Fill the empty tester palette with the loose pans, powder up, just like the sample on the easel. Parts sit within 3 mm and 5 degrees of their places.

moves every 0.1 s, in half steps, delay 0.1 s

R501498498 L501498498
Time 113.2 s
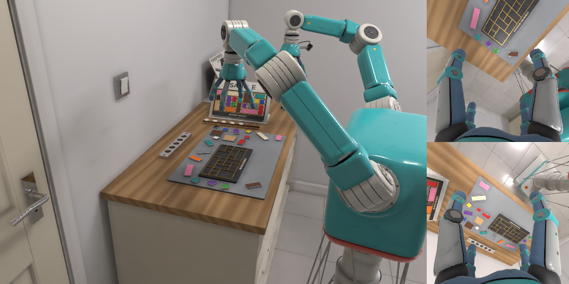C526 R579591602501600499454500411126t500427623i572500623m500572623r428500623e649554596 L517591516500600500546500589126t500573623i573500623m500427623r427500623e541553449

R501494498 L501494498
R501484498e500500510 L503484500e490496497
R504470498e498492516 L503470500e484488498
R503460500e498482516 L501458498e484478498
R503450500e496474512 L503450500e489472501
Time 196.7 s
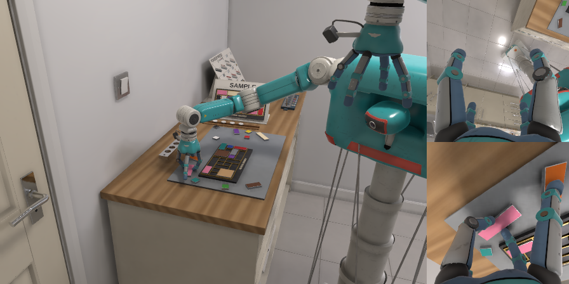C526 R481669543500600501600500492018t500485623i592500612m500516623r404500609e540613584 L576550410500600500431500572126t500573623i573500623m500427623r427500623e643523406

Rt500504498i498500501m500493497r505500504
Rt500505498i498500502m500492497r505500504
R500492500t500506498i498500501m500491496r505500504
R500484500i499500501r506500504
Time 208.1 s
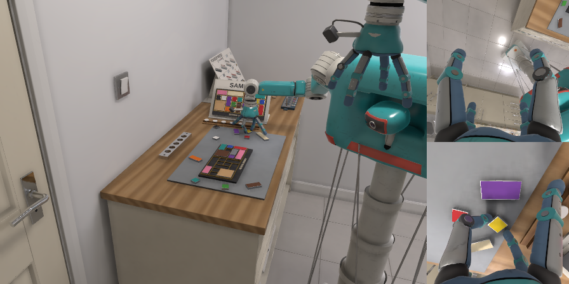C526 R547669639500600500565500576031t500478623i593500611m500522623r404500609e617610621 L576550410500600500431500572126t500573623i573500623m500427623r427500623e643523406

Rt500505500m500495500
R502498501t500505500m500495500
Rt500505500m500495500
Rt500502499i503500497m500496498
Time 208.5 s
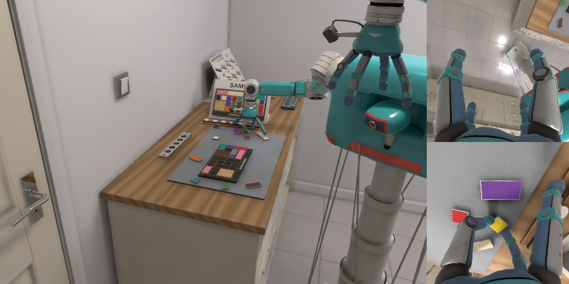C526 R547669639500600500565500576021t500483624i593500611m500518624r404500609e617610621 L576550410500600500431500572126t500573623i573500623m500427623r427500623e643523406

Rt500505497i501500499m500491495r503500503
Ri499500501r505500504
Rt500506497i499500501m500492497r505500504
Rt500504498i498500501m500492497r505500504
Rt500505498i497500502m500491496r505500504
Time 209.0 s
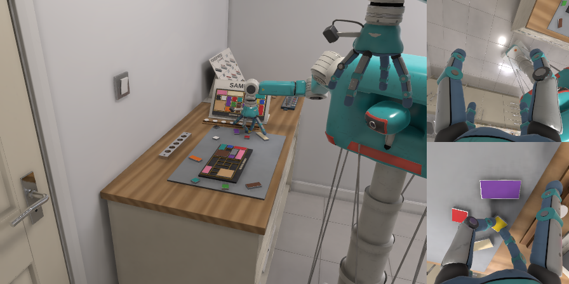C526 R547669639500600500565500576013t500487622i591500613m500513622r408500612e617610621 L576550410500600500431500572126t500573623i573500623m500427623r427500623e643523406

R500494500t500506498i496500503r506500504
R500486500i494500504r506500504
R500472500t500506497m500491496r505500503
R498462499r506500503
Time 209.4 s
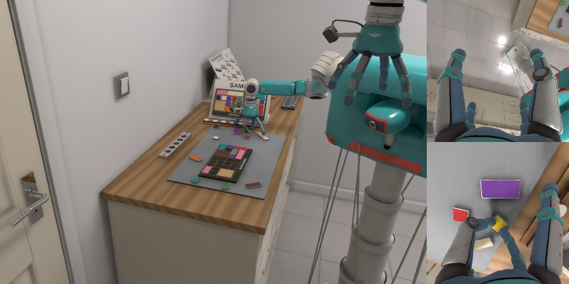C526 R547668639500600500565500576013t500486622i587500616m500513622r414500617e617609621 L576550410500600500431500572126t500573623i573500623m500427623r427500623e643523406

R495462491500498500500i496500502r505500503e499492504
R490468477500494500500i496500502r505500503
R481480457500490500500i496500502r505500502
R473492441500488500500i496500502r503500501
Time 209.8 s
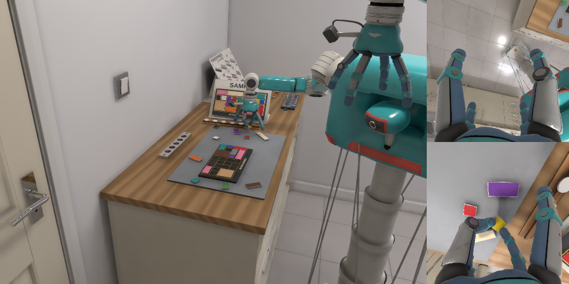C526 R546661636500600500563500577013t500487622i581500619m500513622r420500620e617607622 L576550410500600500431500572126t500573623i573500623m500427623r427500623e643523406

R464498426500484500500
R460498418500482500500i496500502r501500501e461518495
R459498414500480500500e455522492
R460498412500480500500
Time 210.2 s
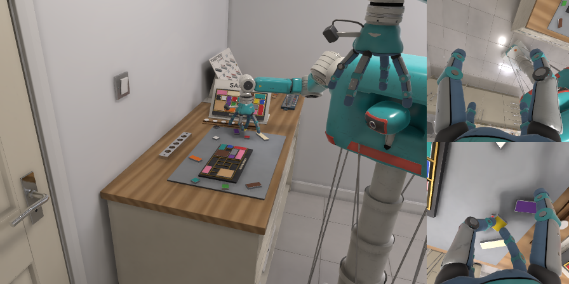C526 R539660621500600501554499584013t500487622i578500621m500513622r423500621e611609622 L576550410500600500431500572126t500573623i573500623m500427623r427500623e643523406

R460498412498480499500
R458498411497480500500
R459498414499480502500
R460496415500482500500e432494495
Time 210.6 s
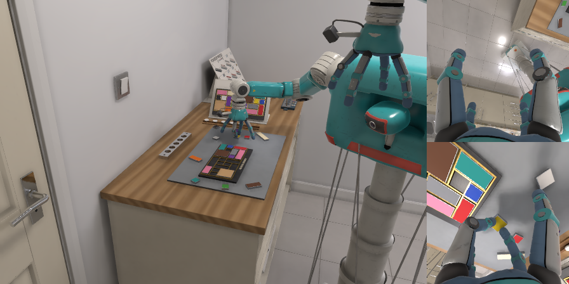C526 R530660602500600500541500591013t500487622i576500622m500513622r424500622e600612621 L576550410500600500431500572126t500573623i573500623m500427623r427500623e643523406

R466500427500484500500e438490494
R473504441500488500500
R483510461499492502500
R490512480499494502500
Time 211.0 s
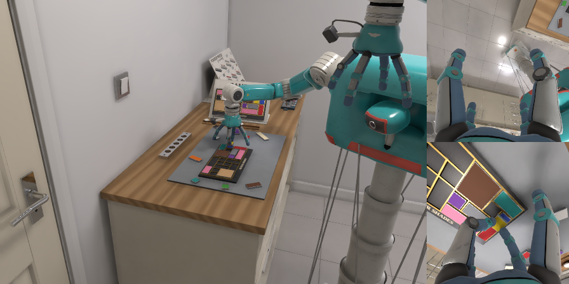C526 R522661586500600501530499595013t500487622i576500622m500513622r424500622e587612619 L576550410500600500431500572126t500573623i573500623m500427623r427500623e643523406

R498508493
hold
hold
hold
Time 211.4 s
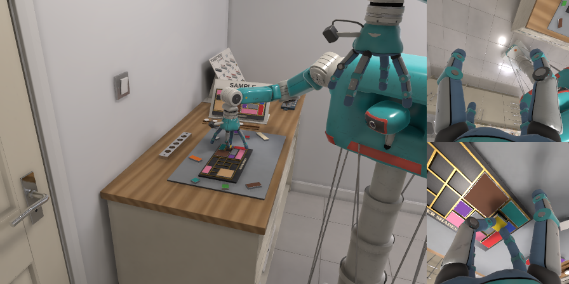C526 R521663584500600501527500596013t500487622i576500622m500513622r424500622e585613618 L576550410500600500431500572126t500573623i573500623m500427623r427500623e643523406

R500504500500502500500
R500510500500504500500
R500510500
R500508503
R500506503
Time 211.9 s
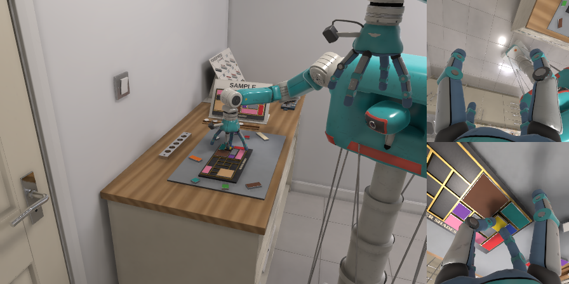C526 R521665584500600501529500596013t500487622i576500622m500513622r424500622e585614617 L576550410500600500431500572126t500573623i573500623m500427623r427500623e643523406

R502504501
hold
hold
R500498500
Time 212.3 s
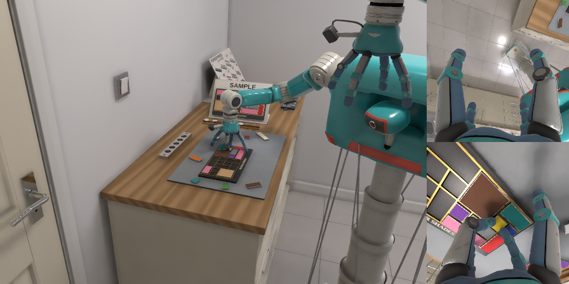C526 R521666584499600501529500596013t500487622i576500622m500513622r424500622e585614617 L576550410500600500431500572126t500573623i573500623m500427623r427500623e643523406

hold
Rr499500499
Rt500503498i505500497m500494497r494500497
Rt500499500i514500492m500500499r486500491
Rt500496501i515500490m500505501r486500491
Rt500495501i513500491m500506501r489500493
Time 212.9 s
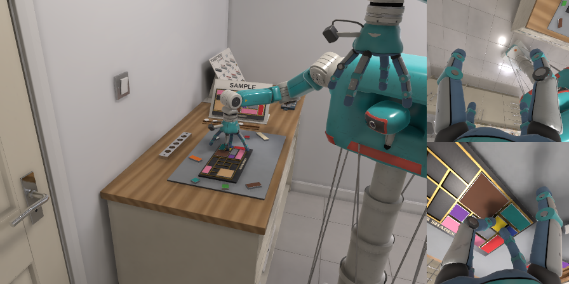C526 R521666584500600501529500596013t500486622i584500618m500513622r416500617e585614617 L576550410500600500431500572126t500573623i573500623m500427623r427500623e643523406

Ri510500493r491500494
R502496501i506500496m500502501r494500495
R502488501i503500498
R500480503t500496500m500504500r497500497
